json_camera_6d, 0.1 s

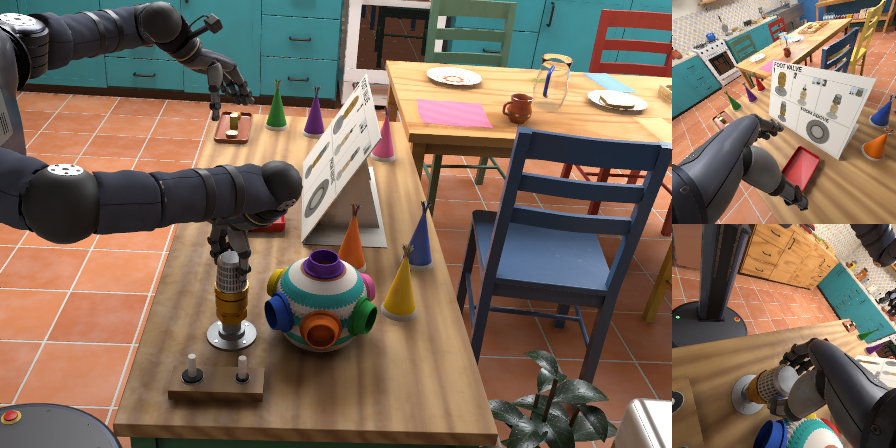R -178 71 1185, -7 87 49, -63 -42 65, 51, tips 15 14 125, 22 79 125, 4 80 126, -12 80 122, -28 83 109. L -212 -239 1424, 26 91 33, -45 42 -79, 96, tips 15 12 123, 21 -106 124, 4 -106 125, -13 -107 122, -28 -104 102. Base. Camera 1615, 7 -86 -50
{"right": {"position": [-0.178, 0.071, 1.185], "rotation": [-0.770, 0.265, -0.581, -0.634, -0.422, 0.648], "gripper": 0.051, "thumb": [0.015, 0.014, 0.125], "index": [0.022, 0.079, 0.125], "middle": [0.004, 0.080, 0.126], "ring": [-0.012, 0.080, 0.122], "little": [-0.028, 0.083, 0.109]}, "left": {"position": [-0.212, -0.239, 1.424], "rotation": [0.855, -0.052, -0.515, -0.450, 0.417, -0.790], "gripper": 0.096, "thumb": [0.015, 0.012, 0.123], "index": [0.021, -0.106, 0.124], "middle": [0.004, -0.106, 0.125], "ring": [-0.013, -0.107, 0.122], "little": [-0.028, -0.104, 0.102]}, "base": [0.000, 0.000, 0.000]}

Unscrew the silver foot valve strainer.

{"right": {"position": [-0.178, 0.072, 1.185], "rotation": [-0.768, 0.268, -0.581, -0.636, -0.422, 0.646], "gripper": 0.048, "thumb": [0.015, 0.017, 0.125], "index": [0.021, 0.077, 0.125], "middle": [0.004, 0.077, 0.126], "ring": [-0.012, 0.078, 0.122], "little": [-0.028, 0.081, 0.109]}, "left": {"position": [-0.212, -0.239, 1.423], "rotation": [0.855, -0.052, -0.516, -0.450, 0.417, -0.789], "gripper": 0.096, "thumb": [0.015, 0.012, 0.123], "index": [0.021, -0.106, 0.124], "middle": [0.004, -0.106, 0.125], "ring": [-0.013, -0.107, 0.122], "little": [-0.028, -0.104, 0.102]}, "base": [0.000, 0.000, 0.000]}
